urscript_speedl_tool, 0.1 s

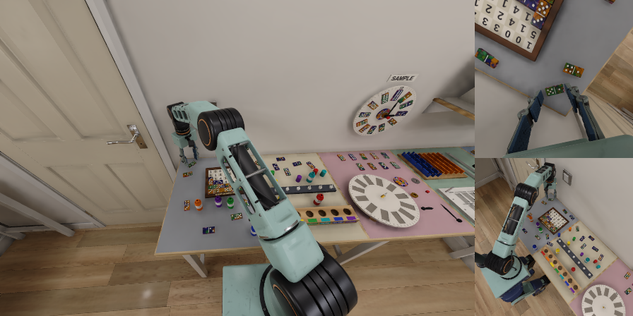R -247 602 591, -1 100 0, -64 -1 -77, 55. Base. Head -3 45. Camera 1500, 0 71 71, 100 0 0

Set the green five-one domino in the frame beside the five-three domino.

speedl(in_tool([-0.007, 0.006, 0.051, 0.00, 0.00, 0.00]), a=5)
rq_move(154)
set_base([0.000, 0.000, 0.00])
set_head([0.00, 0.00])
